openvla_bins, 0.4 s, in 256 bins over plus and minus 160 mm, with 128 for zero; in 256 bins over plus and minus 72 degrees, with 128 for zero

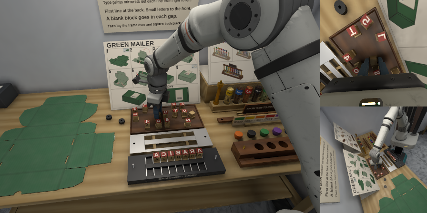R -9 28 734, 1 77 64, 29 -61 73, 27. Base. Camera 521, -1 -77 -63

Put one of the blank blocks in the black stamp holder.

128 128 128 128 128 129 0 128 128 128
